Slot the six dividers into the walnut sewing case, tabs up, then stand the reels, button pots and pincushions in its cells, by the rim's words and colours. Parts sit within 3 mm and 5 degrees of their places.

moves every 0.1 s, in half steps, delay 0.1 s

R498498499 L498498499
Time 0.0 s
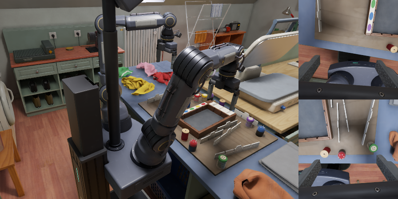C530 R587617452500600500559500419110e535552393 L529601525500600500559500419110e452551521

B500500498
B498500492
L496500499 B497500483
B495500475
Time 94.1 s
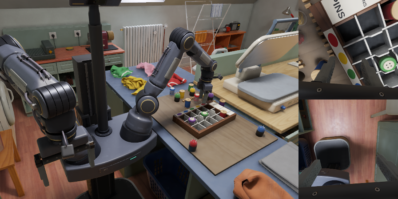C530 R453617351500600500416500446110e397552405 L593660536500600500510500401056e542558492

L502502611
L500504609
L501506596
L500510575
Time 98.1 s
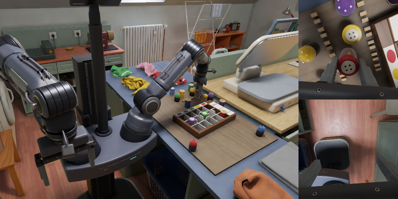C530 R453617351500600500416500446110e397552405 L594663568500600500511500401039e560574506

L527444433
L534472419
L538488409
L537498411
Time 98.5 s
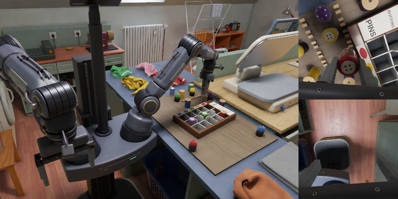C530 R453617351500600500416500446110e397552405 L601653553500600500511500401039e554566498

L537500411
L536502415
L533504421
L527506433
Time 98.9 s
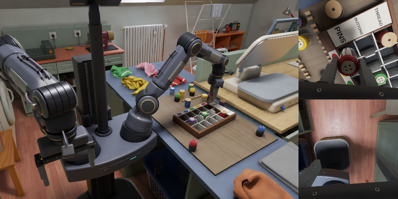C530 R453617351500600500416500446110e397552405 L609653534500600500511500401039e552563492

L521508450
L511512470
L503512486
L500506496
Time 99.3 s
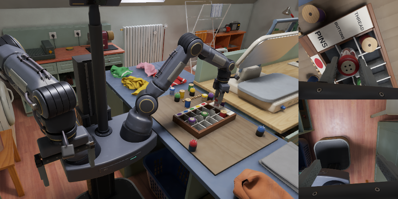C530 R453617351500600500416500446110e397552405 L613656524500600500511500401039e552563490

hold
hold
L497498501
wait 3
L497498503
hold
hold
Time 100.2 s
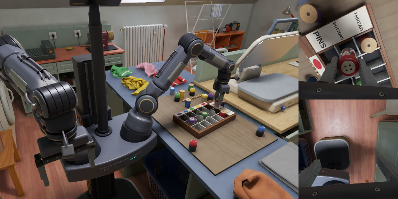C530 R453617351500600500416500446110e397552405 L613657524500600500511500401039e553563490

hold
L498516499
L498536499
L498546499
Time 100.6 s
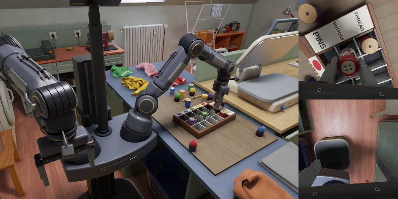C530 R453617351500600500416500446110e397552405 L613659524499600500511500401039e553563490

L497548501
L497540501
L497530501
L498520499
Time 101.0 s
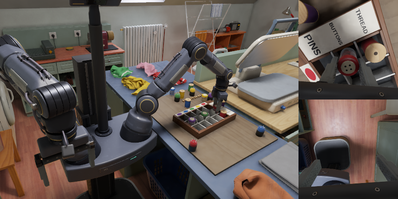C530 R453617351500600500416500446110e397552405 L613669524499600500511500401039e558567490

L497512501500500500510
L496504500500502500507
hold
L497500501500500500500
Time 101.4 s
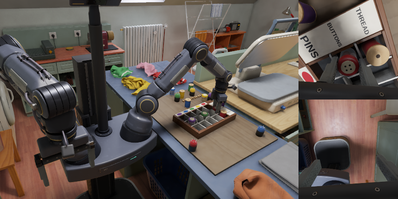C530 R453617351500600500416500446110e397552405 L613672524500600500511500401046e559568490

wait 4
L498498499
hold
hold
hold
L499474504
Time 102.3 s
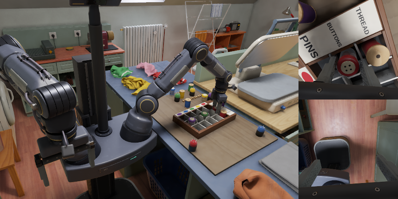C530 R453617351500600500416500446110e397552405 L613672524500600500511500401046e559568490

L505452510
L522442534
L540450559500500500508
L552472579
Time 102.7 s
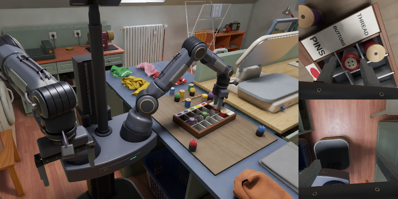C530 R453617351500600500416500446110e397552405 L616664527500600500511500401046e558567491

L558492585
L551504574
L538510559
L523512536
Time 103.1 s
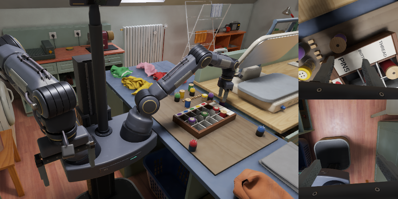C530 R453617351500600500416500446110e397552405 L627661544499600500511500401054e568580498

L512514519
hold
L499502502
hold
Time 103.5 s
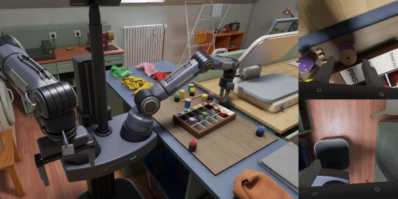C530 R453617351500600500416500446110e397552405 L631664549499600500511500401054e572586502

hold
L498514499
L498530499
L498538499
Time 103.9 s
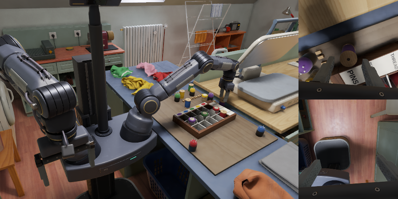C530 R453617351500600500416500446110e397552405 L631666549500600500511500401054e572587502

L497534501
L496524500
L496514499
L498506499
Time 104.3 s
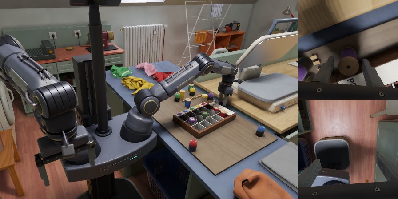C530 R453617351500600500416500446110e397552405 L631673549500600500511500401054e574589503

hold
hold
L497496501501500498477
hold
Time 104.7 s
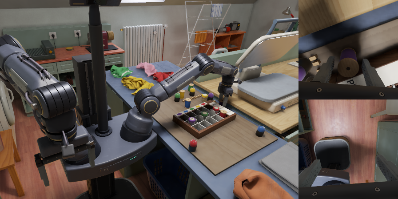C530 R453617351500600500416500446110e397552405 L631673549500600500511500401054e574590503

hold
L498498499
hold
hold
L498498499500500500493
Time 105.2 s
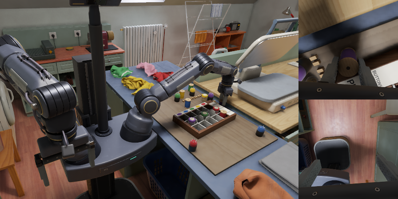C530 R453617351500600500416500446110e397552405 L631673549500600500511500401036e574589502

L498498499500500500504
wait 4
L496476500
L496450499
L492422493
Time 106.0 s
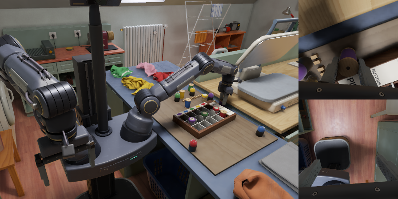C530 R453617351500600500416500446110e397552405 L631670549500600501511500401036e573589502

L485410484498502499500
L467420462498504499500
L451444442499506502500
L440470427499508502500
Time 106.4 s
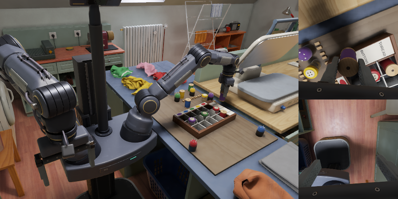C530 R453617351500600500416500446110e397552405 L627654543501600500509500400036e567578499

L434488418500510500500
L432496418500510500500
L434496418500508500500
L434498418499508502500
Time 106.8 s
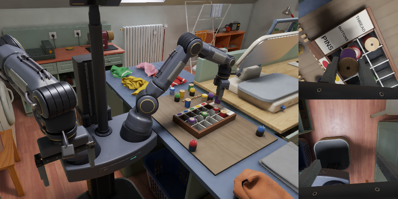C530 R453617351500600500416500446110e397552405 L613651526501600500502500400036e552563491

L434498418499510502500
L434498418499510502500
L434498418500508500500
L434500418498508499500
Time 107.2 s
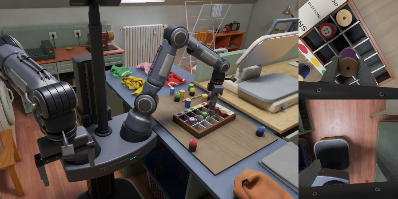C530 R453617351500600500416500446110e397552405 L599651508500600500495500400036e535554491

L433500420497510501500
L437502423499510502500
L441506427500508500500
L449512436500506500500
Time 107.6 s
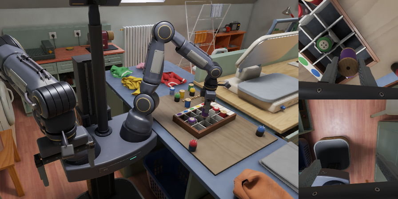C530 R453617351500600500416500446110e397552405 L585652490500600500488500401036e520551495

L463514455499504502500
L478516473
L490516488498502499500
L496510499
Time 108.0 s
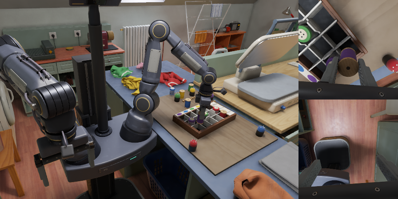C530 R453617351500600500416500446110e397552405 L578655482500600500485500401036e517551497

hold
hold
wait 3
L502498501
hold
